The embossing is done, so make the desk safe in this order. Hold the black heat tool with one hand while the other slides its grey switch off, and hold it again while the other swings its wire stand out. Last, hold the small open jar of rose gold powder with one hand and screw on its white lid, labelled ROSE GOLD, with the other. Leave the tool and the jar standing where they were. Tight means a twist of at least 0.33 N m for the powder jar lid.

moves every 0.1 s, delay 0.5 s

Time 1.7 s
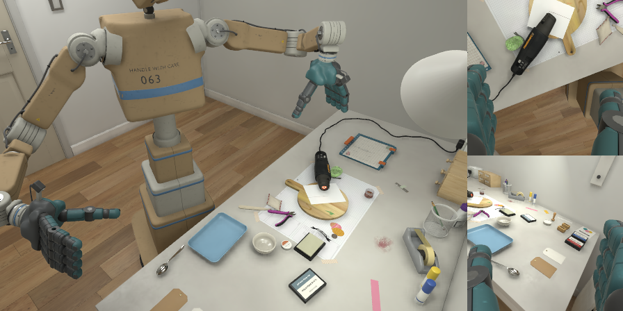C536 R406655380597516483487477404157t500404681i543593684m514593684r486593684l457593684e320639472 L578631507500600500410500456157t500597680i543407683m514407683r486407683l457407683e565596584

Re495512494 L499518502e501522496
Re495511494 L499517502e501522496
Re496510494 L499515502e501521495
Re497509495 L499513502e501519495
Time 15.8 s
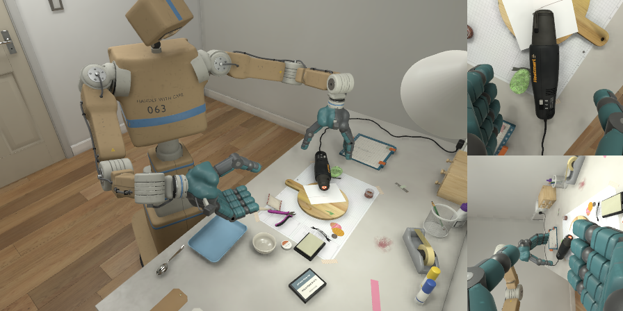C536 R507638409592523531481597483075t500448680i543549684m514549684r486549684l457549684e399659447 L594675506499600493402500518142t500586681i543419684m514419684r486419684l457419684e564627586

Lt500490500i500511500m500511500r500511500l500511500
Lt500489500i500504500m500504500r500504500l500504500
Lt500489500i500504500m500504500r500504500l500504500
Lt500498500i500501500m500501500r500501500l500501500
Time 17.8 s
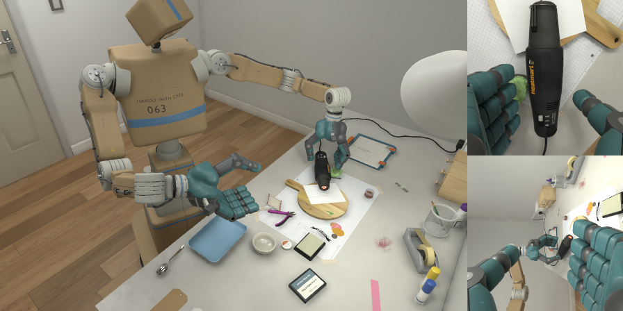C536 R507638409592523531481597483075t500448680i543549684m514549684r486549684l457549684e399659447 L594689505498600493402500518083t500556681i543447684m514447684r486447684l457447684e561637585

hold
hold
hold
hold
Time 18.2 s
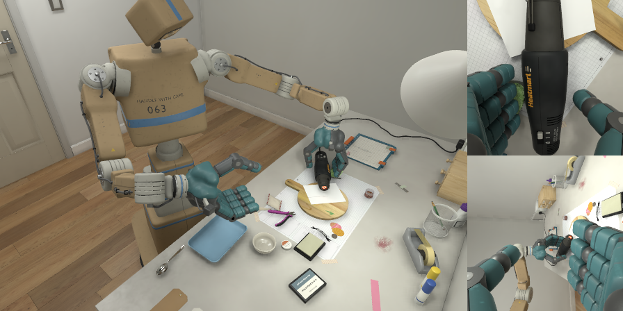C536 R507638409592523531481597483075t500448680i543549684m514549684r486549684l457549684e399659447 L594698505498600494402500518083t500556681i543447684m514447684r486447684l457447684e559644584

Lt500498500i500502500m500502500r500502500l500502500
Lt500495500i500505500m500505500r500505500l500505500
hold
Lt500495500i500505500m500505500r500505500l500505500
Lt500495500i500505500m500505500r500505500l500505500
Lt500495500i500505500m500505500r500505500l500505500
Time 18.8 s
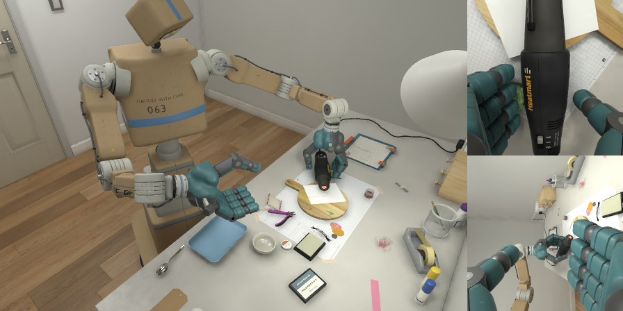C536 R507638409592523531481597483075t500448680i543549684m514549684r486549684l457549684e399659447 L594699505499600494402500518083t500556681i543447684m514447684r486447684l457447684e559644584

Lt500495500i500505500m500505500r500505500l500505500
Lt500495500i500505500m500505500r500505500l500505500
Lt500495500i500505500m500505500r500505500l500505500
Lt500495500i500505500m500505500r500505500l500505500
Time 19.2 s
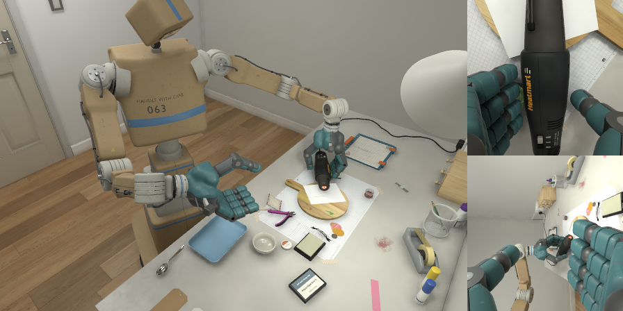C536 R507638409592523531481597484075t500448680i543549684m514549684r486549684l457549684e399659447 L594699505499600494402500518074t500551681i543452684m514452684r486452684l457452684e559644584

Lt500499500i500506500m500501500r500506500l500506500
Li500500499r500501500l500506500
Ll500506500
L498498501t500499500
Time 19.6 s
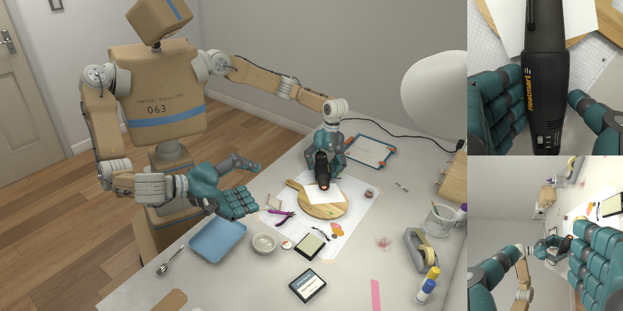C536 R507638409592523531481597484075t500448680i543549684m514549684r486549684l457549684e399659447 L594699505499600494402500518064t500547681i543458684m514458684r486458684l457458684e559644584

hold
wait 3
Ll500501500
Lt500490498i500505499m500505499r500505499l500505499
Lt500479495i500510498m500510498r500510498l500510498
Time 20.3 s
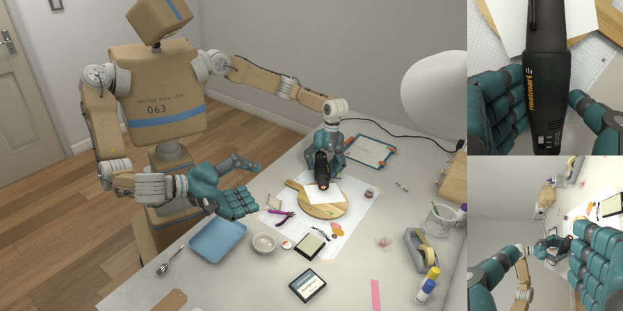C536 R507638409592523531481597484075t500448680i543549684m514549684r486549684l457549684e399659447 L594699505499600494402500518061t500547681i543460684m514460684r486460684l457460684e559644584

Lt500470492i500514497m500514497r500514497l500514497
hold
Lt500471492i500514497m500514497r500514497l500514497
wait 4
L499497500
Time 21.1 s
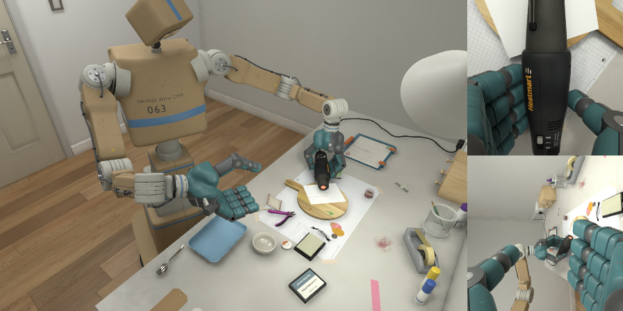C536 R507638409592523531481597484075t500448680i543549684m514549684r486549684l457549684e399659447 L594699505499600494402500518057t500544680i543461684m514461684r486461684l457461684e559644584

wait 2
L499497501
hold
L499496501
L499493501
L499488501
L498481500
L497472499499499500500
L494464496499498500500
L491460493498497500500
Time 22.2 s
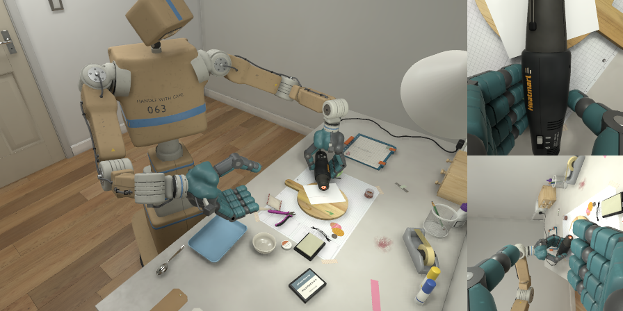C536 R507638409592523531481597484075t500448680i543549684m514549684r486549684l457549684e399659447 L594699505499600494402500518057t500544680i543461684m514461684r486461684l457461684e559645584

L487458488497496500500
L484456485497495500500
L482455483497494500500
L481456483496493500500
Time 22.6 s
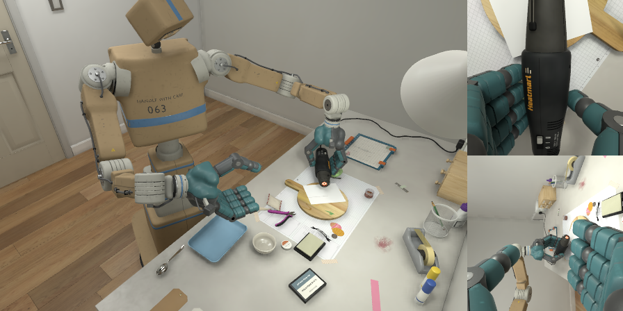C536 R507638409592523531481597484075t500448680i543549684m514549684r486549684l457549684e399660447 L594692504499600493402500518057t500544680i543461684m514461684r486461684l457461684e561640584

L482459480495492501500
L484462477494492502500
L486468472493491503500
L488473467491489504500
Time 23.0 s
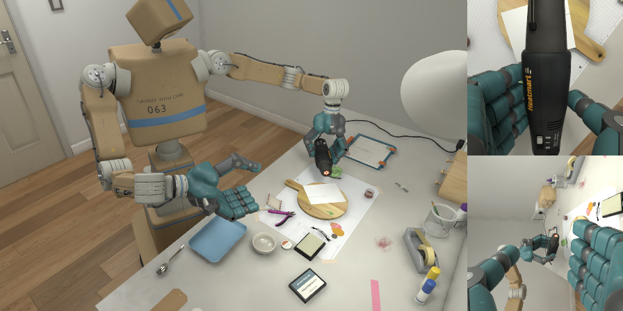C536 R507638409592523531481597484075t500448680i543549684m514549684r486549684l457549684e399660447 L589675499499599489401501512057t500544680i543461684m514461684r486461684l457461684e564631583

L489478462490488505500
L490479459490487505500
L491479457490487505500
L491479458491487505500
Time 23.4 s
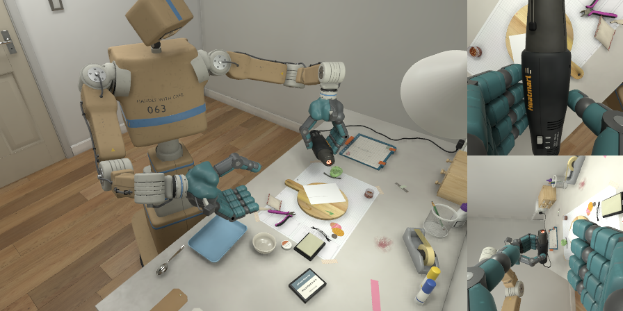C536 R507638409592523531481597484075t500448680i543549684m514549684r486549684l457549684e399660447 L581658489500598482400500500057t500544680i543461684m514461684r486461684l457461684e566627576

L491481462492488504500
L492483467493490504500
L493486476494493503500
L495490485496495502500
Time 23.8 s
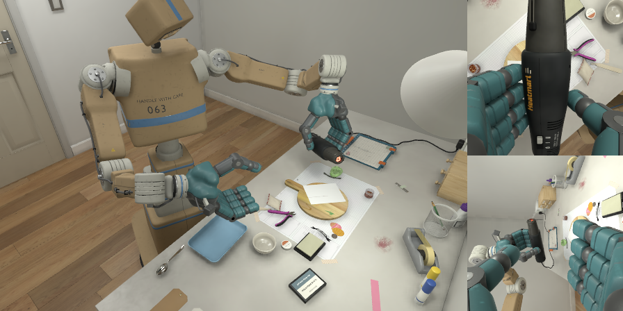C536 R507638409592523531481597484075t500448680i543549684m514549684r486549684l457549684e399660447 L577649473497595469402492483057t500544680i543461684m514461684r486461684l457461684e566630563

L497493494
hold
L498497501
hold
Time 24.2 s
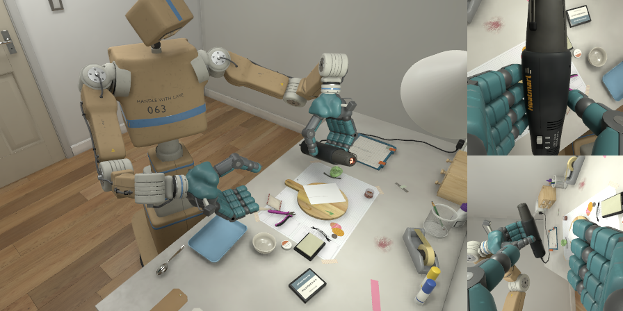C536 R507638409592523531481597484075t500448680i543549684m514549684r486549684l457549684e399660447 L574642455497591458407482468057t500544680i543461684m514461684r486461684l457461684e563633547

hold
hold
L499498502500499500500
hold
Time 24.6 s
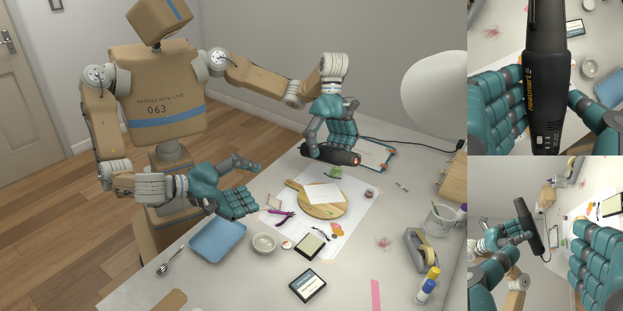C536 R507638409592523531481597484075t500448680i543549684m514549684r486549684l457549684e399660447 L573640451497589455408480465057t500544680i543461684m514461684r486461684l457461684e562633544

R498498501 L499498502
Lt500472494i500515497m500515497r500515497l500515497
hold
hold
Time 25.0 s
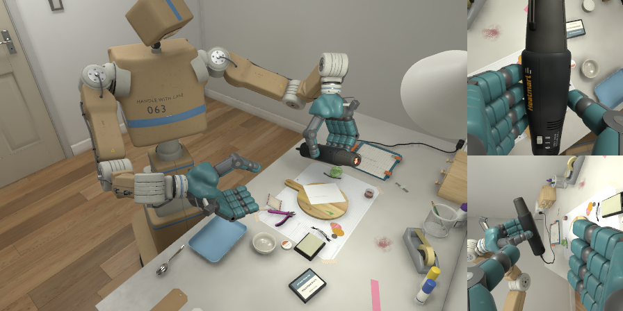C536 R507638409592523531481597484075t500448680i543549684m514549684r486549684l457549684e399660447 L573640451497589455409479465057t500544680i543461684m514461684r486461684l457461684e562633544

L500493503
L503487506499499499500
L508479511
L512473515499498498500
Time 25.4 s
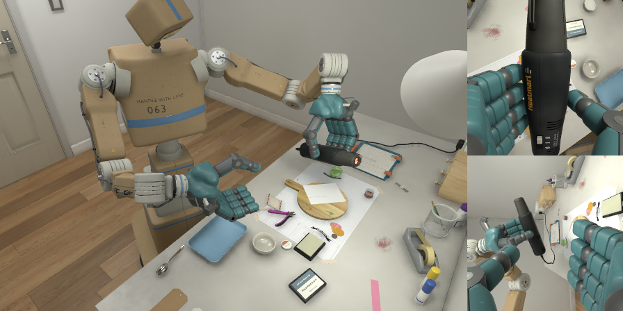C536 R507638409592523531481597483075t500448680i543549684m514549684r486549684l457549684e399660447 L573640451497589455409479464057t500544680i543461684m514461684r486461684l457461684e562634544

L516466518499498497500
L518461520498498496500
L518458520497498497500
L517457519497498498500
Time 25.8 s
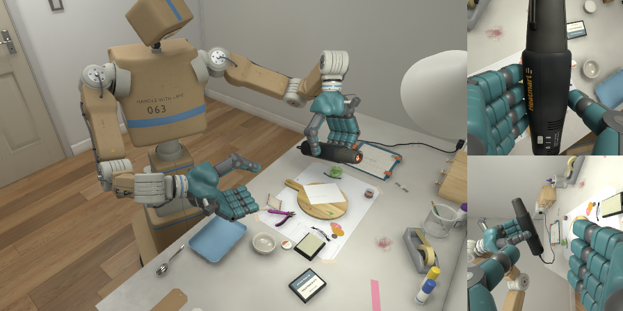C536 R507638409592523531481597484075t500448680i543549684m514549684r486549684l457549684e399660447 L575637453498589454409480464057t500545680i543462684m514462684r486462684l457462684e563632545

L516456516496497498500
L514455514495497498500
L513454514494497499500
L513453514493496499500
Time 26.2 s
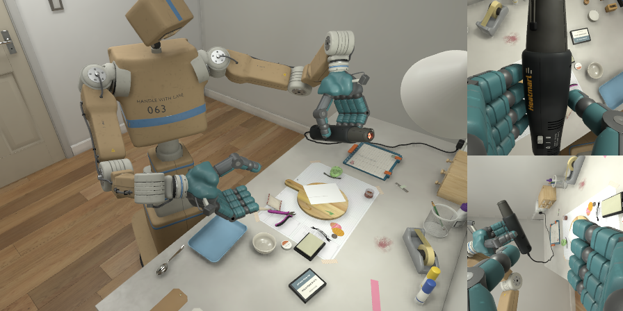C536 R507638409592523531481597484075t500448680i543549684m514549684r486549684l457549684e399660447 L583623460504588452409483462057t500545680i543462684m514462684r486462684l457462684e566622551

L513454514493496499500
L512455513493497499500
L510459512494497499500
L508465511495497499500
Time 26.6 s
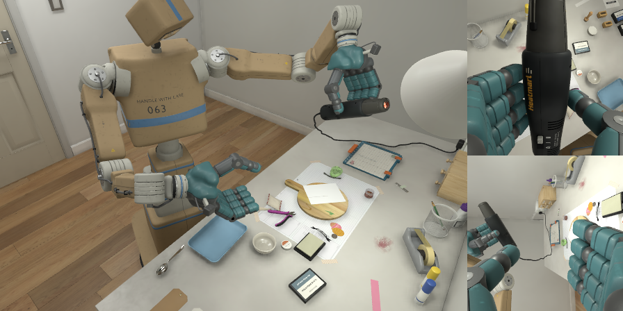C536 R507638409592523531481597484075t500448680i543549684m514549684r486549684l457549684e399660447 L590605467507584447410483460057t500545680i543462684m514462684r486462684l457462684e568610557

L505475508496497500500
L502484506497498500500
L500492503
hold
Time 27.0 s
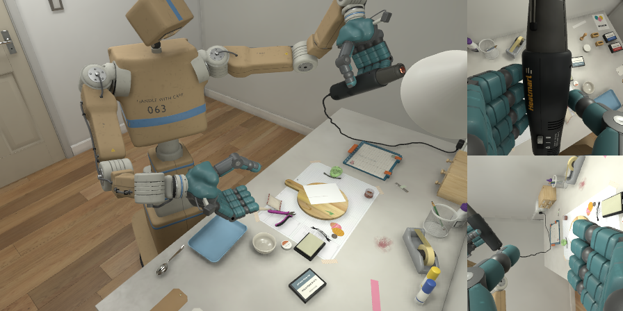C536 R507638409592523531481597483075t500448680i543549684m514549684r486549684l457549684e399660447 L597586472510578439411479458057t500545680i543462684m514462684r486462684l457462684e568599560

hold
L497497501
hold
hold
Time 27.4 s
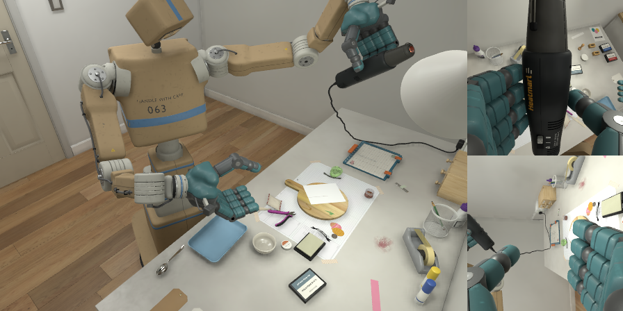C536 R507638409592523531481597484075t500448680i543549684m514549684r486549684l457549684e399660447 L600577475512575435412478457057t500545680i543462684m514462684r486462684l457462684e568594560

L497497501
L496497501
hold
L497497501
hold
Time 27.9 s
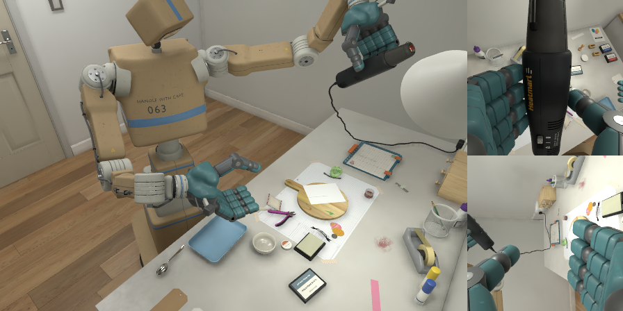C536 R507638409592523531481597483075t500448680i543549684m514549684r486549684l457549684e399660447 L599577475513575435412478457057t500545680i543462684m514462684r486462684l457462684e568594560

hold
L499492504499499501500
L501486507498500501500
L504478511496500500500
L507471514494500500500
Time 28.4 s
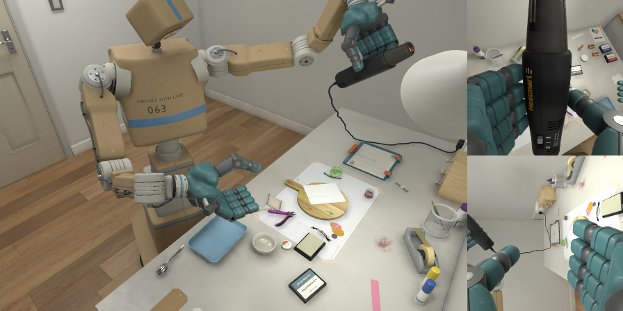C536 R507638409592523531481597483075t500448680i543549684m514549684r486549684l457549684e399660447 L599577475513575435412478457057t500545680i543462684m514462684r486462684l457462684e568594560

L510462519492500500500
L512457521491500501500
L511456522490500500500
L510458522490500500500
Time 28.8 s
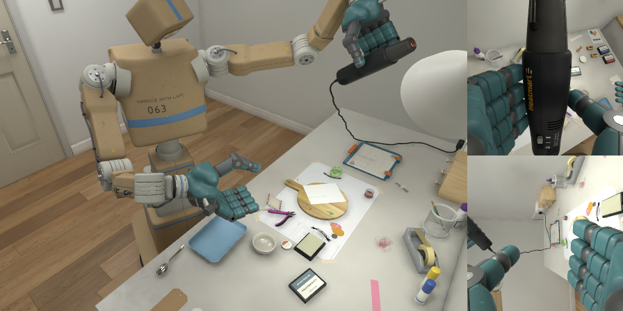C536 R507638409592523531481597483075t500448680i543549684m514549684r486549684l457549684e399660447 L600574476512574434412477458057t500545680i543462684m514462684r486462684l457462684e568593560

L509462521491499500500
L507467518492499500500
L504476512494499500500
L502484508496499500500
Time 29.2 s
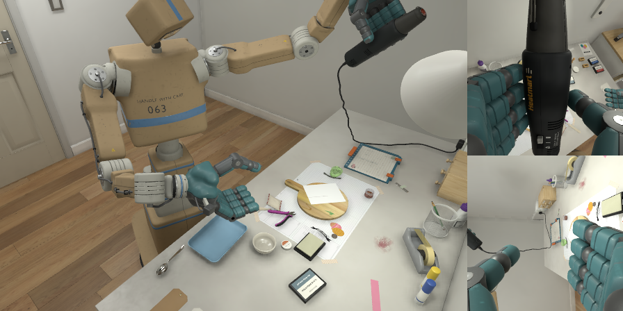C536 R507638409592523531481597483075t500448680i543549684m514549684r486549684l457549684e399660447 L606558484511565425412472463057t500545680i543462684m514462684r486462684l457462684e566586562

L500492504
hold
hold
hold
